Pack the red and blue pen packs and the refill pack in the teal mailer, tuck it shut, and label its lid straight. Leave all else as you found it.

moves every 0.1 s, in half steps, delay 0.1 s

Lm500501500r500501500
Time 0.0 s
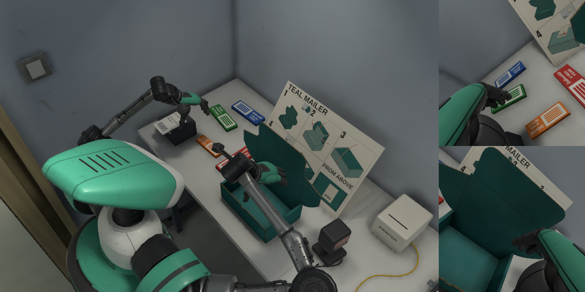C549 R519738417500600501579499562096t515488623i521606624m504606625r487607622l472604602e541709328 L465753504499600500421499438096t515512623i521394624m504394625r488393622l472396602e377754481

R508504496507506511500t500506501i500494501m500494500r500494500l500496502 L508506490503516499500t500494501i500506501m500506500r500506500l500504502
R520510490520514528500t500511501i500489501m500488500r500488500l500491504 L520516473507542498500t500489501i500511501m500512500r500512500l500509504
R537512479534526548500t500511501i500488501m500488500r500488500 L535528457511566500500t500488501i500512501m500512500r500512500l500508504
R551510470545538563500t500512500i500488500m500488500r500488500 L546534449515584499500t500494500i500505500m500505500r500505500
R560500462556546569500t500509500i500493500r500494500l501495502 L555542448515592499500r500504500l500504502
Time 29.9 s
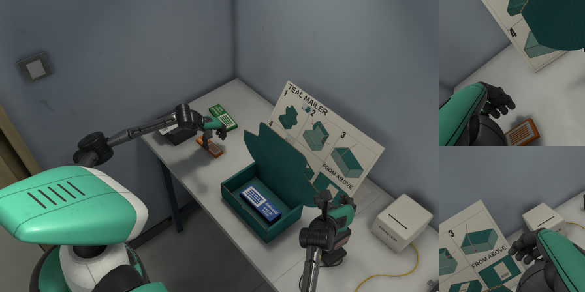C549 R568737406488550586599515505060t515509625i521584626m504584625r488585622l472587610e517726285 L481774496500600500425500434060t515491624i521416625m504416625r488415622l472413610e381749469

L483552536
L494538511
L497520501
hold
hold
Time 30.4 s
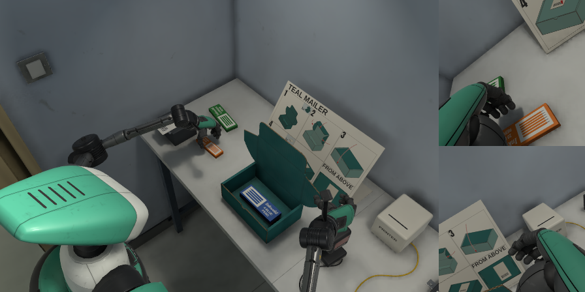C549 R568737406488550586599515505060t515509625i521584626m504584625r488585622l472587610e517726285 L477785506500600500425500434060t515491624i521416625m504416625r488415622l472413610e377751468

hold
L500516500
L500532500502502501500
L498538499
L500532500
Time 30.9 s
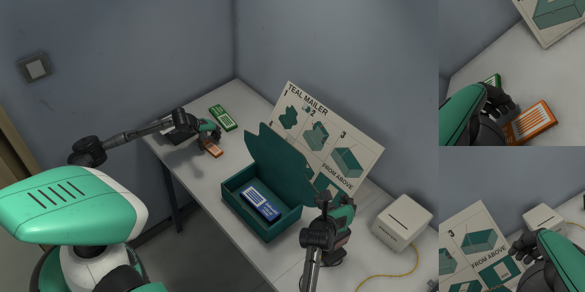C549 R568737406488550586599515505060t515509625i521584626m504584625r488585622l472587610e517726285 L477789506500600500425500434060t515491624i521416625m504416625r488415622l472413610e376752467

L500520500
L501506498
hold
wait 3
Lt500494500i500505500m500506500r500506500l501504500
Lt500489500i500511500m500511500r500511500l501510500
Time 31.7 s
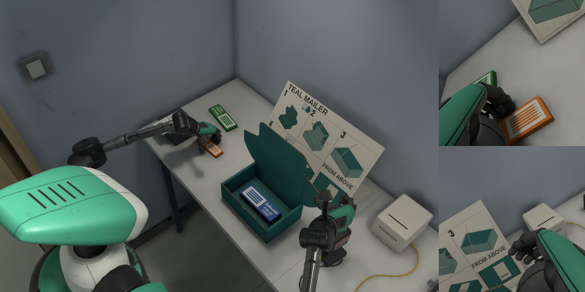C549 R568737406488550586599515505060t515509625i521584626m504584625r488585622l472587610e517726285 L477793506500600500425500434060t515490624i521416625m504416625r488416622l472413610e376753467

L500498500t500488500i500512500m500512500r500512500l500510499
Lt500489500i500512500m500512500r500511500l500509499
Lt500491500i500505500m500505500r500506500l500504500
Lt500501500i500501500m501500500r500505500l500506500
Lt500492498i500503499m500500499r500502499l500505500
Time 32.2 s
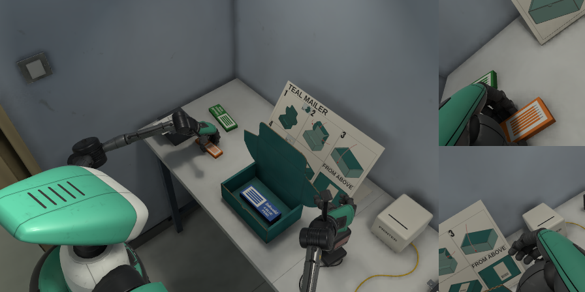C549 R568737406488550586599515505060t515509625i521584626m504584625r488585622l472587610e517726285 L477793506500600500425500434037t515481625i521429626m504429626r487429622l473426609e376753467

Lt501483496i500508498m500503498r500503499
Lt501477494i500510497m500505498r500503499
Lt501480495r500503499
Lt500479495i499513497m500507499l500502500
hold
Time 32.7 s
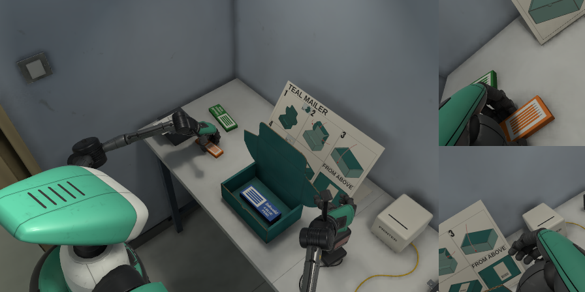C549 R568737406488550586599515505060t515509625i521584626m504584625r488585622l472587610e517726285 L477793506500600500425500434035t516478624i521429625m504429625r487430622l473431609e376753467

Ll500502500
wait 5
L500480500
L498444499
L501406498
L502378494
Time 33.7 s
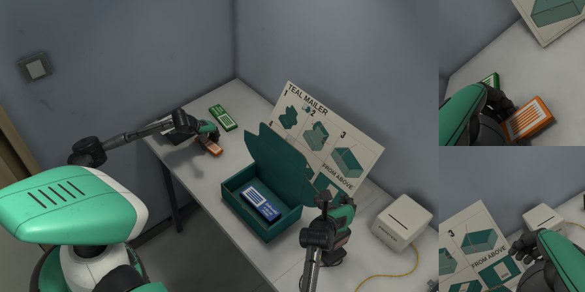C549 R568737406488550586599515505060t515509625i521584626m504584625r488585622l472587610e517726285 L477788506500600500425500434034t516479624i521429625m503430625r487430621l473433609e376752467

L513382469498502499500t499479494m501506498
L531410431
L549448399e548492502
L559472383499502502500
L565486379499504502500
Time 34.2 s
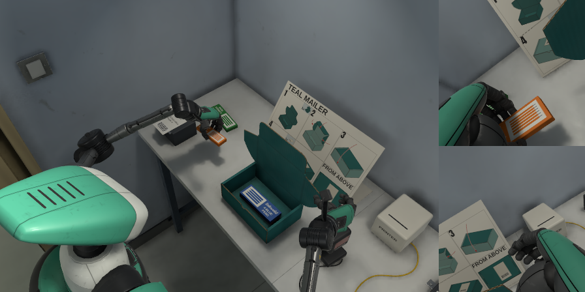C549 R568737406488550586599515505060t515509625i521584626m504584625r488585622l472587610e517726285 L482764493501600500424500435034t515479624i521430625m504430625r487430621l473433609e384746469

L567492378
L571494381500502500500
L575496385500502500500
L579498386500504500500e593498466
L582502389e593492459
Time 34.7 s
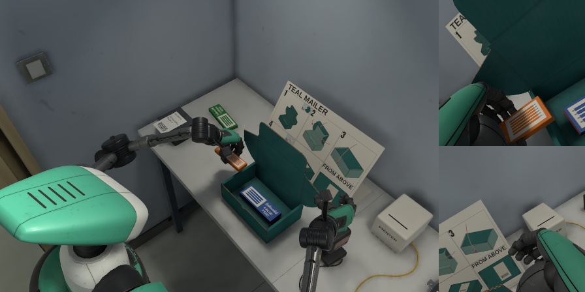C549 R568737406488550586599515505060t515509625i521584626m504584625r488585622l472587610e517726285 L498761465500600500423500436034t515479624i521430625m504430625r487430621l473433609e406749464

L582512396498502499500
L580530401498502499500
L563556425
L537586462501502498500
L513594492
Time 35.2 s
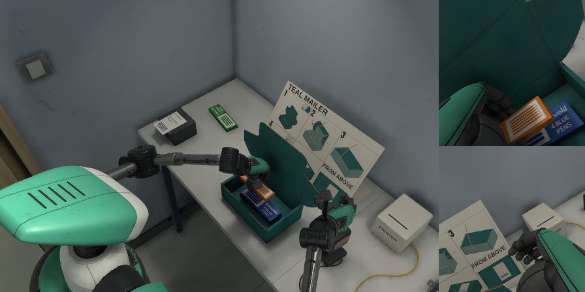C549 R568737406488550586599515505060t515509625i521584626m504584625r488585622l472587610e517726285 L519765437499600500421500438034t515479624i521430625m504430625r487430621l473433609e427749452

L503578503
L499548504e489514502
L499520502
hold
hold
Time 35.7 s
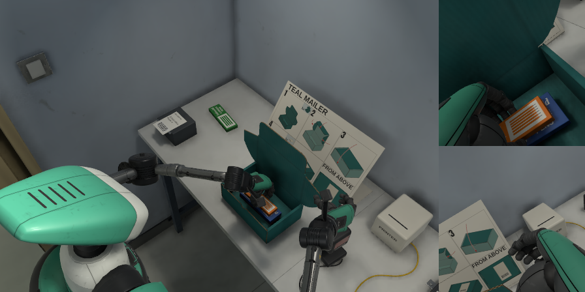C549 R568737406488550586599515505060t515509625i521584626m504584625r488585622l472587610e517726285 L522784434500600500421500439034t515479624i521430625m504430625r487430621l473433609e425755450

Lt499479495r501502500
R495492507496494488500 Lt499489498i500506499m500503499r501501500
R488478517488480464500 Lt501500500i500500501m500501500r500501500
R477464528482466438500 Lt501501500i500499500m500499500r499500500l500499500
R468454535475456421500 Lt500501500i500498500m500498500r499498500l500498500
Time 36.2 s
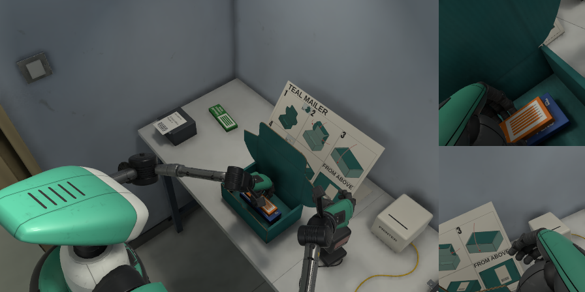C549 R566735408489557582599498514060t515509625i521584626m504584625r488585622l472587610e518726286 L523784434500600500421500439037t515481624i521429626m504429625r487429622l473433609e425755450

R464448540472452411500 L496482499t500501500m500497500r500497500l500497500
R463448544472450407500e507474522 L494448498t500502500i500497500m500497500r500497500l500496500
R462450541473450405500 L487414502499498497500t500508500i500492500m500492500r500490500l500487500
R462450540472450407500 L475390504496496494500t500509500i500489500m500489500r500488500l500485500
R454456551474454414500 L451390518486488484500
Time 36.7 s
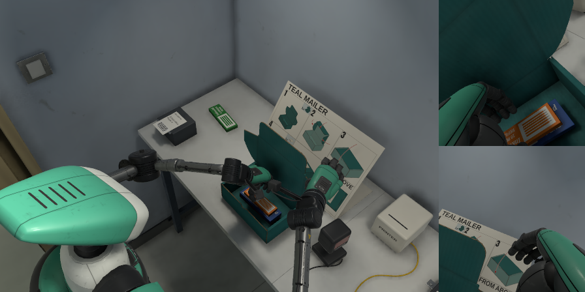C549 R558722418514576564554440559060t515509625i521584626m504584625r488585622l472587610e520721291 L521771435502600499422501438049t516486624i521422626m504422625r487422622l472423609e426752451

R440464572480460427500 L424408541472476471500
R432482588487474448500e509476569 L406432566462466459500m500499500r501499500l500497500e391532550
R433498593494488475500 L403444586456462452500
R449514577 L417456600453460449500
R475530551503500497500 L436468613453458449500
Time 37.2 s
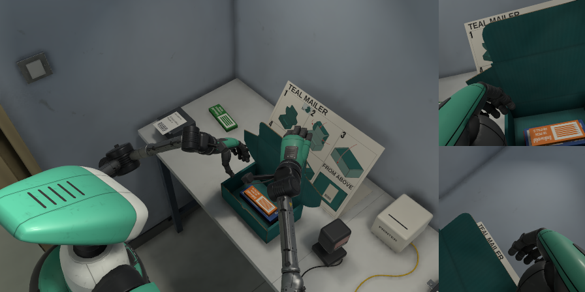C549 R544717436534573559507435576060t515509625i521584626m504584625r488585622l472587610e522715306 L504751446532592478438503422060t516491624i521416626m504416625r488415622l472414609e406755461

R496540522510500489500 L460480622454460451500
R497548503522500474500 L484492626457462453500
R491550495531500462500 L514500615465468462500
R486550491535500457500 L542502590477478475500
R484550490535498457500 L559500561486488484500
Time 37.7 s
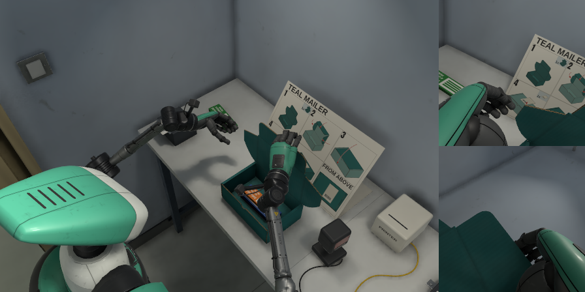C549 R540727443548554570492424564062t516509625i520587625m504584625r488585622l472587610e522731310 L499745479576555466468487406060t516491624i521416626m504416625r488415622l472413609e385766460

R486554493532498458500t499501500i501498500r500499500l500499500 L556502533495494492500
R488558498529500460500t501506500i502493501m500498500r500496500l500496500 L543504516
R492554499529500461500t501513499i502488501m500496499 L525504507
R494552498526502465500t500499500i502492501m500501500r500501500l500502500
R501536496511504481500i502494500m500502500r500503500
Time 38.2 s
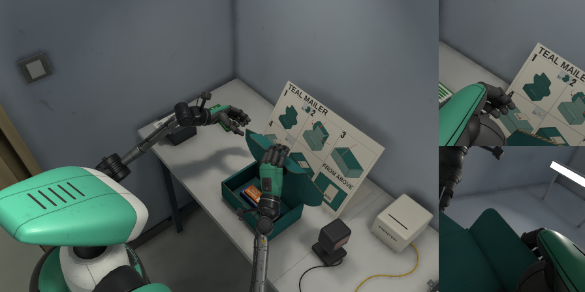C549 R537735441558513581463416540051t516518624i520587625m504582625r488581622l472583610e504773313 L510745485580550467470485406060t516491624i521416626m504416625r488415622l472413609e395766458

R504502499492502505500i501496500
R508474501481502523500t500496500e632380435 L503498499
R520474492474504531500i501497501e628350440
R524474487470502536500
R525466484467500539500
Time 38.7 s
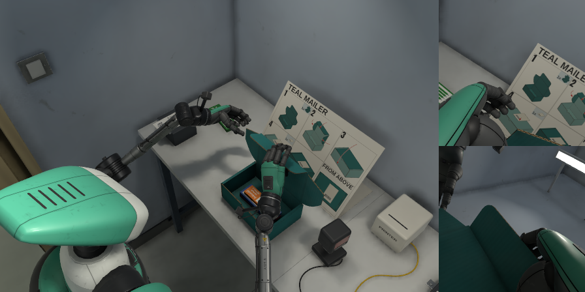C549 R538734440557528577474417549059t515509624i521583625m504584625r488585622l472587610e510765310 L510745485580550467471485406060t516491624i521416626m504416625r488415622l472413609e395766458

R531464473469500540500i500499500
R548472443476502532500i500501500
R561484418486502527500i499502500
R565498415498510542500i499502500
R560508428509520563500
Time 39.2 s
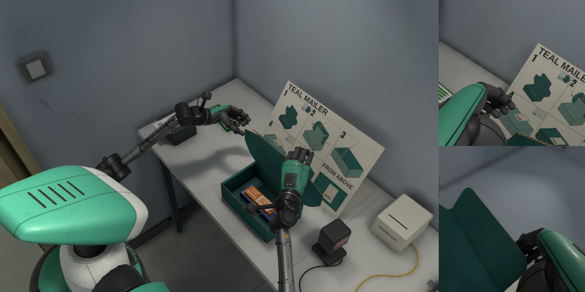C549 R550729427545558568499424565059t515509624i521583626m504584625r488585622l472587610e520732296 L510745485580550467471485406060t516491624i521416626m504416625r488415622l472413609e395766458

R546518455516528578500
R535524474520534586500e497516497
R529528485523536589500e499516504
R529528485523538589500
R528530480523538589500
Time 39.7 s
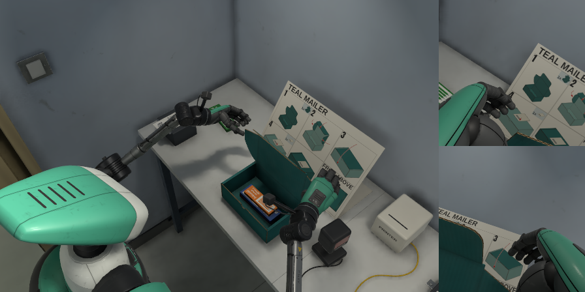C549 R559735417515568572568440543060t515509624i521584626m504584625r488585622l472587610e518733289 L510745485580550467471485406060t516491624i521416626m504416625r488415622l472413609e395766458

R526532480523536589500
R526530482521534584500
R523526485518530574500
R517520489514524556500e502500505
R512516491509516539500
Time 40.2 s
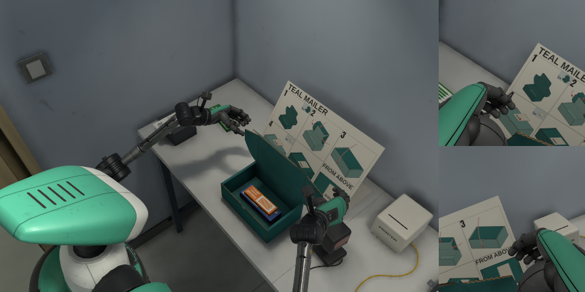C549 R565742413491554584599502510060t515509624i521584626m504584625r488585622l472587610e518737291 L510745485580550467471485406060t516491624i521416626m504416625r488415622l472413609e395766458

R506506494505508521500
R503500499
hold
hold
R489500530 L526500480
R478500560500502500500 L553500460
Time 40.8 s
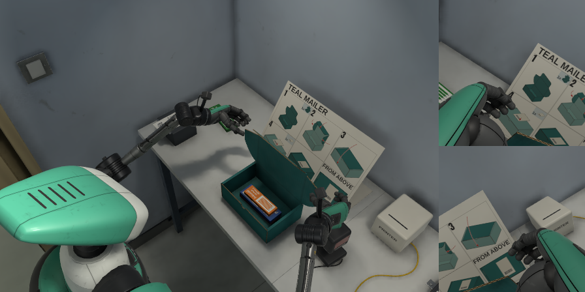C549 R566743412488550586599515505060t515509624i521584626m504584625r488585622l472587610e518736291 L510745485580550467471485406060t516491624i521416626m504416625r488415622l472413609e395766458

R470502570499508504500 L563502450497494503500e553494487
R468504561499516508500 L552504451492486504500
R465506545500534517500 L533506455483466507500
R463508527499556525500e503504569 L516508457472444507500
R459506515502572530500l500501499e501502581 L505508455469428504500
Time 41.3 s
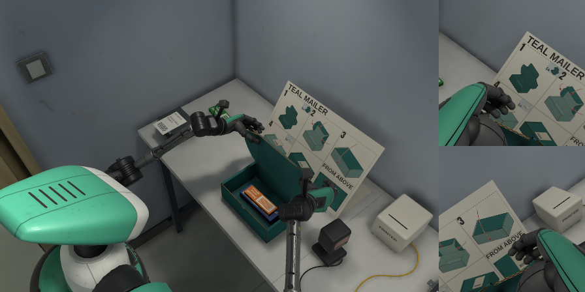C549 R560745427496550587597522492060t515509624i521584626m504584625r488585622l472587610e521739306 L522746474582550474483478404060t515491624i521416626m504416625r488415622l472413609e408765454

R453506513505574527500e495502590 L502508452471426502500
R468510512505550517500l500497501 L503512467480450501500
R495502502l500496501 L499502496l500503501
R516492478501488503500 L482496521500512500500
R526478456502470505500 L466484537499530497500l499502501
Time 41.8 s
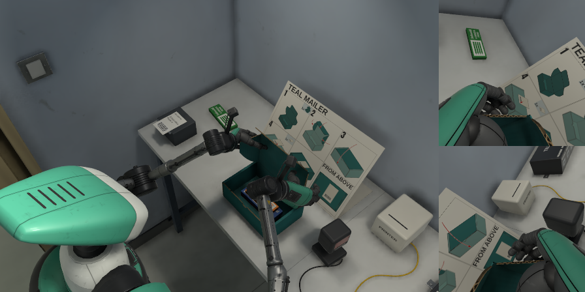C549 R553746428527550582578538451060t515509624i521584626m504584625r488585622l473589609e520740321 L522747468586550505527461412060t515491624i521416626m504416625r488415622l473412609e421766445

R529464449508464520500 L457476542479536494500
R528456453514466539500 L460476539457534495500
R528454459517470547500l500501500 L466480537451532495500l500499499
R526458465518472545500 L471484532455528496500
R518468474513478534500l500501500 L477486523463522495500
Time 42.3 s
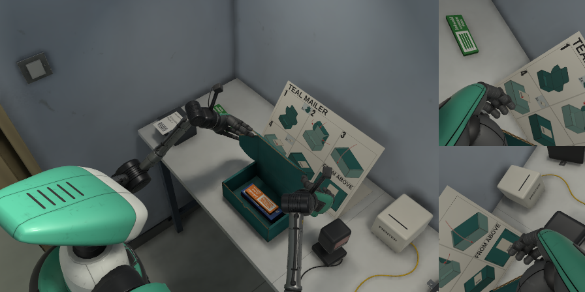C549 R559738418496545589579556475060t515509624i521584626m504584625r488585622l473585609e521738306 L514743475585545473504443418060t515491624i521416626m504416625r488415622l472415610e414765451

R511476481508484524500 L484488515474516497500
R503486491504492512500 L491494507
R501494496
L500500500500500500500
R501500498500500500500 L500500500
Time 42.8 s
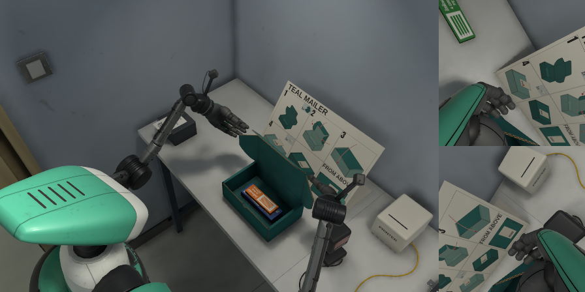C549 R561731414474534590566575491060t515509624i521584626m504584625r488585622l473587609e521737305 L510740479581534451491425434060t515491624i521416626m504416625r488415622l472413609e415762453

hold
R500500500
Lt515491501i501490499m500496501r500499500
Lt541471495i502472493m500483502r499489500l499497499
Lt553447479i504453481m500456495r498471497l496488496
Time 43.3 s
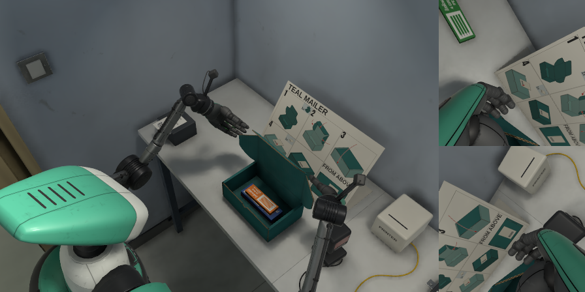C549 R561731413474534590566575491060t515509624i521584626m504584625r488585622l473587609e521737305 L510740479581534451491425434060t524487625i521410625m504413626r488414622l472413609e415762452

Lt538431461i504459480m500440479r496454486l491474487
Lt499430454i504473483m501457481r496455478l490470480
Lt485453467i502489490m501481487r497475484
Lt487479484i501494494m500491491r499490491
Lt493494496i500495495r499494494l498495495
